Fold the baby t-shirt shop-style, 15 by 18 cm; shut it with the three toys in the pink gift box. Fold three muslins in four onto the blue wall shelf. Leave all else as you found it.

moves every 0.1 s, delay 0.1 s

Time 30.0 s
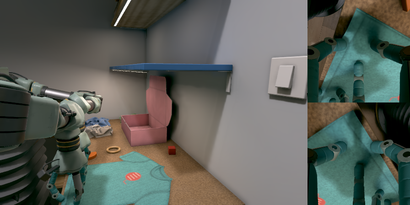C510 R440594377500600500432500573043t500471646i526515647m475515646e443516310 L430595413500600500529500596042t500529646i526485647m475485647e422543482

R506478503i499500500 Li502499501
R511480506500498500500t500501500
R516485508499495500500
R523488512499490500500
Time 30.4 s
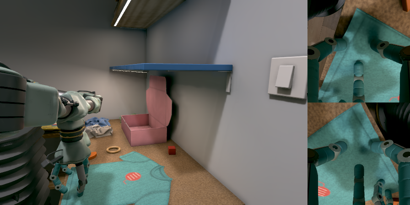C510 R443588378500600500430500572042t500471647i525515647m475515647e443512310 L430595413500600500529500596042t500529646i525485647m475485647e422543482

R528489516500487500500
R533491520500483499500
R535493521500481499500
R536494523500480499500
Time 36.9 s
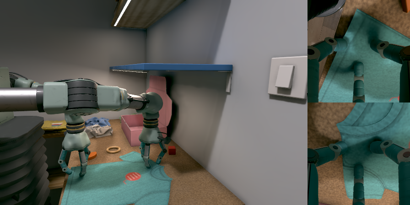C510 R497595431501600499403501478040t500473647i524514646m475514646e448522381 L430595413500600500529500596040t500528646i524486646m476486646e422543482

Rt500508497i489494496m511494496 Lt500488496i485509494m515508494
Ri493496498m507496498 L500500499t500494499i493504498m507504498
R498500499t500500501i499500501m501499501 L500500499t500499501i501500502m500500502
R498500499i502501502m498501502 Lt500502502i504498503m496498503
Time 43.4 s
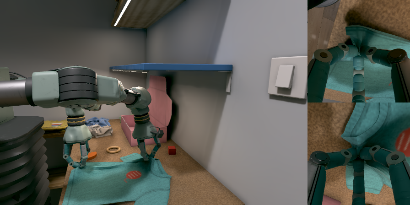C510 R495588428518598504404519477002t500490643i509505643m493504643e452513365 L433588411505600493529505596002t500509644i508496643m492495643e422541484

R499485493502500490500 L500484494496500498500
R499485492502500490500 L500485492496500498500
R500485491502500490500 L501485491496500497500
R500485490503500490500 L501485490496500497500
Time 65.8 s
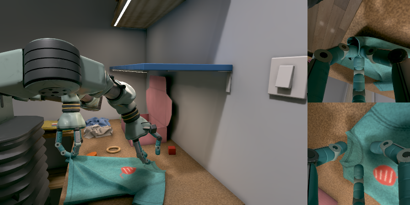C510 R496578410539592509411540479042t500471647i525514647m475515647e451502341 L428577408504598479523519595002t500510643i508496643m493496643e421542486

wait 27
L499500499
L499502498
L499505497498500499500
L498507497
L498510497497500499500
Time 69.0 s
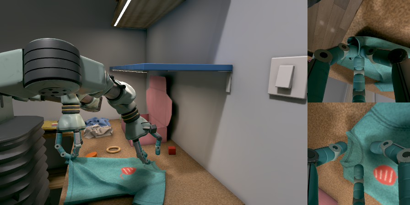C510 R496578410539592510411540479042t500471647i525514647m475515647e451502341 L428579407505597478523521595002t500510643i508496643m493496643e420544486

L498511497497500499500
L498512498497500499500
L498512499497500499500
L498512501497500500500
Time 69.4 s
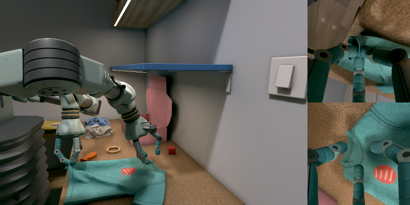C510 R496578410539592509411540479042t500471647i525514647m475515647e451502341 L427583406506597475523524594002t500510643i508496643m493496643e419548487

L498512502497500500500
L497511504497500499500
L496511505
L496510507498500499500
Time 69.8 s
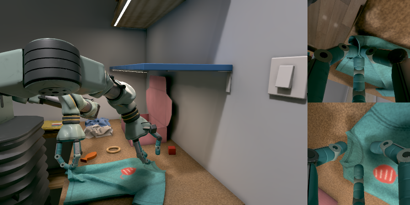C510 R496578410539592509411540479042t500471647i525514647m475515647e451502341 L427588407506595471523527593002t500510643i508496643m493496643e416554489

L496509508
L496508510
L496507511
L496505512
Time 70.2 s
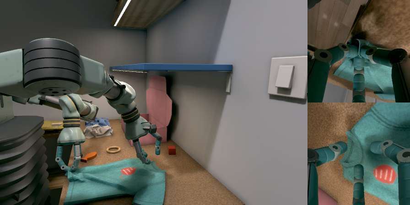C510 R496578410539592509411540479042t500471647i525514647m475515647e451502341 L426592410507595469523528593002t500510643i508496643m493496643e412557493

L496504512
L495503512501500500500
L495502512502500501500
L496501511503500501500
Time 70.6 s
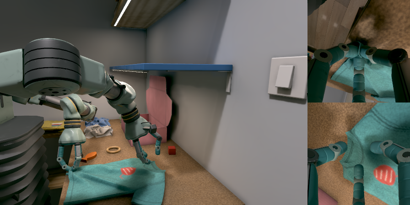C510 R496578410539592509411540479042t500471647i525514647m475515647e451502341 L424594415507595470523528593002t500510643i508496643m493496643e409559498

L496501510503500501500
L497500507503500500500
L498499505502500500500
hold
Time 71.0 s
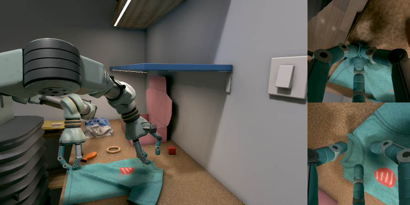C510 R496578410539592509411540479042t500471647i525514647m475515647e451502341 L423595418506596474523524594002t500510643i508496643m493496643e409557500

L499499501
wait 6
Lt500487493i482510488m517510488
Lt500490494i485508490m515508490
Lt500491496i487507492m513507492
Lt500497499i494503497m505503497
L499498500t500507502i505496502m494496502
Lt500509503i509494503m491494503
Lt500510502i510494503m490494503
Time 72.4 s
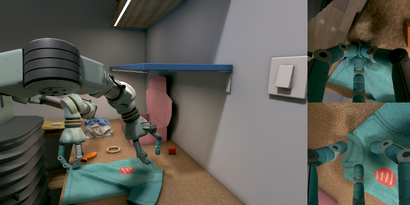C510 R496578410539592509411540479042t500471647i525514647m475515647e451502341 L423594419506596474523524594007t500513645i509495644m490495644e409557500

Lt500506502i506496502m494496502
L499499500t500508502i505497501m495497501
L499499500t500508502
L499496500502500501500t500512502i504498500m496498500
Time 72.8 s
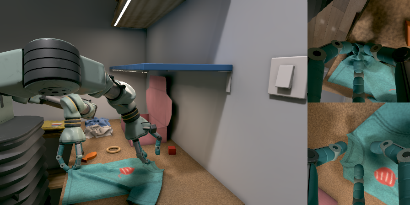C510 R496578410539592509411540479042t500471647i525514647m475515647e451502341 L423594419506596474523524594024t500518646i518489647m482490646e409557500

L500491499505500502500t500512502
L503483497510500502500t500511501i503498500m497498500
L505475494514500503500t500501500i502499500
L507470491514501503500t500496499m498499500
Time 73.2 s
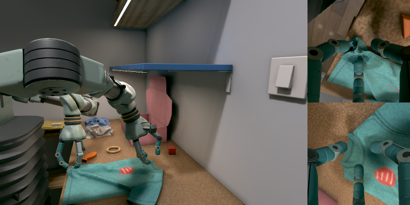C510 R496578410539592509411540479042t500471647i525514647m475515647e451502341 L424589418503599485523514596038t500531647i522487647m479487646e416548494

L509471490512501503500
L510474490509502502500
L510478490506502501500
L508483491504502500500
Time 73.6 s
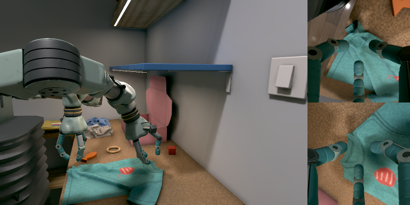C510 R496578410539592509411540479042t500471647i525514647m475515647e451502341 L428580415500600497524503597036t500527646i522487647m477487646e422537486

L506489494
L503493497500501500500
L501496499
hold
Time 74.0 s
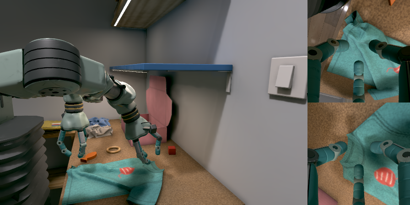C510 R496578410539592510411540479042t500471647i525514647m475515647e451502341 L430576413500600500526501597036t500526646i522487647m477487646e425531481

L499499500500500500500
hold
Rm501500500 L499499499
R500499500500501501500 L499499495
R502501500500502502500t500501500i499499500m501499500 L500500488
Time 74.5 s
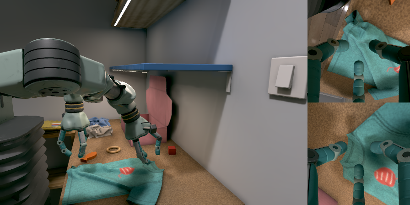C510 R496578410539592510411540479042t500471647i525514647m475515647e451502341 L430576413499600499526501597036t500526646i522487647m477487646e425531481

R506503500500503505500t500505498i494497498m505497498 L500502478
R508505500500504508500t500502500i498499500m502499500 L501505471
R510507500500505510500t500503499i496498499m504498499 L501508468
R510509500499506511500t500498501i501501501m499501501 L501510469
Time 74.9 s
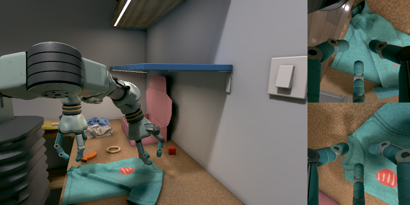C510 R498580410534594508408535483035t500474646i522512646m478513646e451504343 L431577405499600500526501597036t500526646i522487647m477487646e426531474

R510511500499506512500t500500501m499500500 L501512472
R510511499498507513500 L501514475
R510513499498507514500 L500517477
R509514500497507515500 L500518480
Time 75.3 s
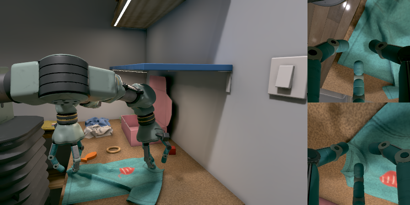C510 R503585409516599504402517491036t500474647i522513647m477513646e453510353 L432583393499600500526500597036t500526646i522487647m477487646e427535461

R507513500497505513500 L500517485
R504508501498504510500 L500513491
R502503500 L500506496
L499502499
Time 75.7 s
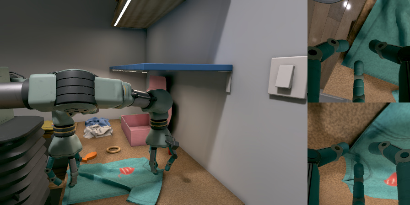C510 R505590409501600501400501497036t500474647i522513647m477513646e452516363 L432589388499600500526501597036t500526646i522487647m477487646e427539457

hold
hold
hold
R497502501 L498502501
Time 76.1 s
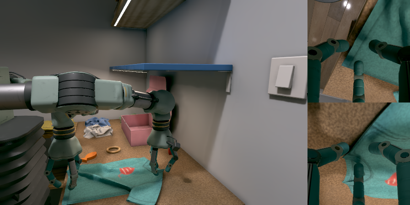C510 R505590409500600501400500498036t500474647i522513647m477513646e452517364 L432590387499600500526501597036t500526646i522487647m477487646e427539456

R497507501 L497506500
R496510501 L497510500
R496509501 L497509500
R496505501 L498506500
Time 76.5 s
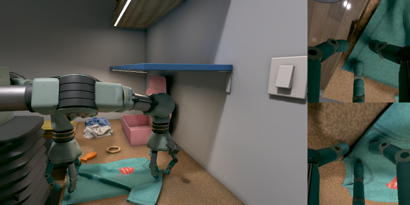C510 R505593410500600501400500498036t500474647i522513647m477513646e452518364 L432593387499600500526501597036t500526646i522487647m477487646e426541456

hold
R498499500
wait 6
L499499501
R498499500 L499500501
R498500500 L499501501
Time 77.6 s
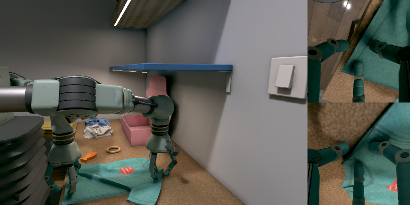C510 R505594410500600501400500498036t500474647i522513647m477513646e452519364 L431594387499600500526501597036t500526646i522487647m477487646e426542456

R497501500 L499501501
R497502500 L499501501
R498502500i501500500 L499501501
R498498500 L499499501
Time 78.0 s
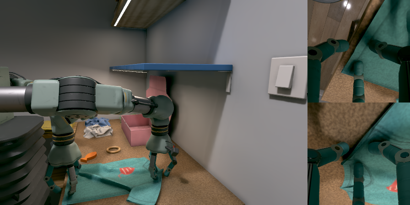C510 R505595410500600501400500498036t500474647i522513646m477513646e452519364 L431595387499600499526501597036t500526646i522487647m477487646e426543457

Rm500501501
hold
Ri501501500 L499499500
Lt500500501
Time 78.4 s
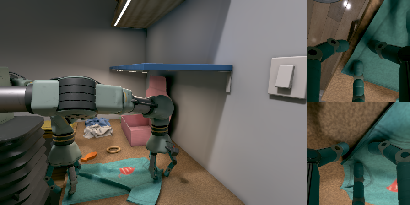C510 R505595410500600501400500498036t500474647i522513646m477513647e452519364 L431595387499600500526501597036t500526646i522487647m477487646e426543457

Ri501501501 Lm500501501
R498499500
R498501500m500501500 L499500500
R498502500 L499501501
R498502500
Rt500502500i498499500m502500500 L499502501t500498500i499501500m501501500
Rm502499500 Lt500498499
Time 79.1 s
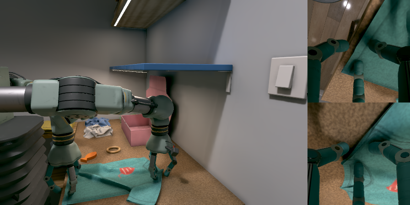C510 R505595410500600501400500498036t500474647i522513647m477513647e452519364 L431594387500600499526501597036t500526647i522487647m478487647e426543457

R497502500t500502499 Lt500497499i498501500m503502499
Rt500506498i493496498m507496498 L500502501t500491497i492505497m510506496
Rt500502500i499500500m501500500 L500501501t500487495i485508493m516510492
Rt500505499i494497498m506497498 Lt500487495i484509492m517510492
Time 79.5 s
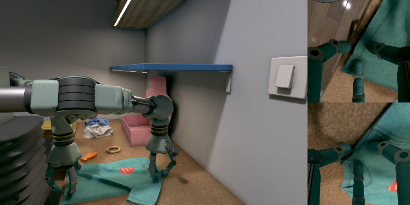C510 R504595410500600501400500498028t500479646i520511646m481511646e452519364 L432595387500600500526501597018t500518644i515492644m486492644e426543457

R498502500500500500500t500498501i500500501m500501501 L499500500t500493497i491505496m509505496
R498501500 L499501500t500500501i500500501m500500501
L499501500t500503503i503498503m497497503
Ri500501501 L499501501t500504503i504497503m496497503
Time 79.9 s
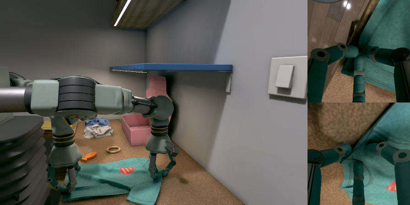C510 R504595410500600501400500498027t500478647i519511646m481510646e452519364 L432596387499600500526501597005t500512642i509495642m492496641e426543457

R498502500 L499502501i504497503m496497503
Rm499502501 Li504498502
Ri501501501 Lt500505503i503498502m497498503
Lm496497503
Rt500502499i499500500m501500500 L499501501
Rt500505498i495497498m505497498 Lt500506503i503498502m495497503
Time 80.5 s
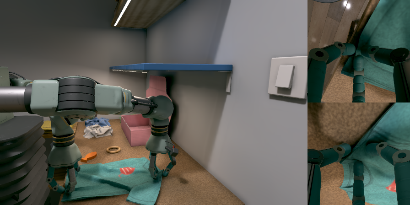C510 R504595409500600501400500498028t500478647i519511646m481510646e452519364 L432595387500600499526501597010t500512643i513492645m490494644e426543457

Rt500501500i499500500m501500500 L500502501t500507503i504498502m493496503
R498501500t500503499i495497498m505498498 Lt500508503m493496503
R498501500t500506497i491495496m509495496 L500501501t500508503i505497501m492495503
Rt500508497i490495496m510495496 Lt500509503m491495503
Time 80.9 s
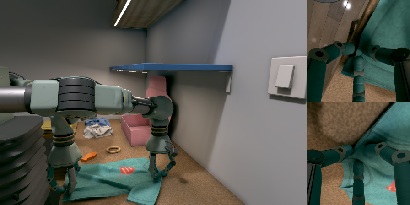C510 R504595410500600501400500498021t500481646i516509645m484509645e452520364 L432595387500600499526501597014t500514644i514492646m488493644e426543456

R499501500t500505498i494497497m507496497 Lt500509503i505497501m491494503
R499500500t500501500i499499500m502499500 Lt500509503i504498501m491494503
R498501500t500499502i502501502m499501502 Lt500509504m491495504
R498502500t500497502i503502503m497502502 Lt500509504i500500501m492495504
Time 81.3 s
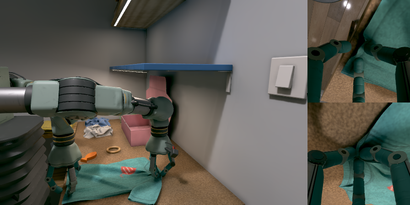C510 R504596410500600501400500498008t500487643i510505642m491505643e452520364 L432595387500600499526501597023t500518645i520489647m484491645e426543456

Ri504502503 Lt500503502i497501499m497498502
Rm496502502 L500502502t500497499i492504497m505502498
L500502502t500492497i488507494m510505495
Rt500497502i505503503m496502503 Lt500490496i487508494m513507494
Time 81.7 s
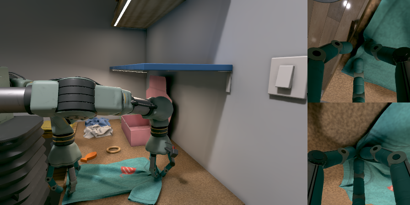C510 R504596410500600501400500498008t500486644i510506643m490506643e452520364 L432595387500600500526501597020t500518645i515491645m485491645e426543456

R497503500i504502503 Lt500488495i486508492m514509492
Rt500500501i500500501m500500501 L500500500t500489495i488507493m513508493
R497502500t500504498i495497498m504497498 Lt500493497i491504495m509505495
Rt500504499i496498499m504498499 L500501501t500496499i494503498m506503498
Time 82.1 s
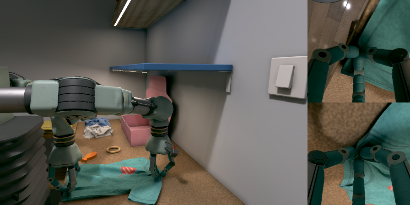C510 R504596410500600501400500498008t500486645i510506644m490506644e452520364 L432596387499600500526501597001t500510643i507496641m493496642e426543457

Rt500502500i498499500m502499500 Lt500498500i496502499m504502499
Rt500500501i500500501m500500501 Lt500499500i498500500m502501500
Rt500499501i501501501m499501501 L500502500t500501501i500500501m500500501
Ri502501502 Lt500502501i501499501m499499501
R497503499t500500501i500500501m500500501 L500501500t500501501m500500501
Li499500500
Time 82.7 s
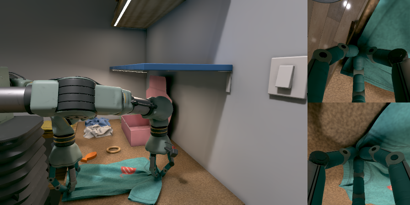C510 R504595410500600501400500498005t500488645i509504644m491505644e452520364 L432596387499600500526501597003t500509643i509495644m492495643e426543457

Rt500503499i496498499m504498499 Lt500498500i496502498m504502499
R497503499t500508496i491496495m509495495 Lt500493497i490506494m509506494
R497502499t500512494i486493492m514493492 L501501501t500488494i483509489m516510489
R497502499t500513492i484491489m517491489 Lt500486492i481510486m519511486
R497502499t500517490i479489485m522489485 Lt500484491i479511484m521512484
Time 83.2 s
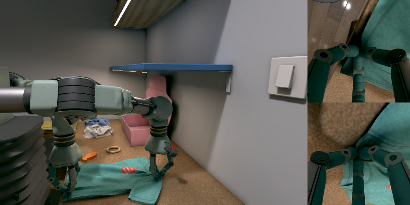C510 R504596410500600501400500498003t500490645i508504644m491504644e452520363 L432595387499600500526501597001t500508643i508496643m493496643e426543457

Rt500518489i478488483m523488483 L501501500i479512484
hold
R497502498t500518489 L501502500t500484490
Rm523488483 Lm521513483
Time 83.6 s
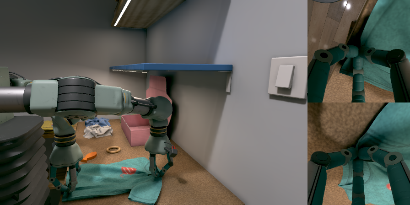C510 R504596410500600501400500498002t500490644i507503643m492503643e452520363 L432595387499600500526501597000t500507643i507496643m494495643e426543457

hold
R497502499 L500501500
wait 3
R497501498500500500500 L500500500
R498499497501500498500 L500498500499500499500
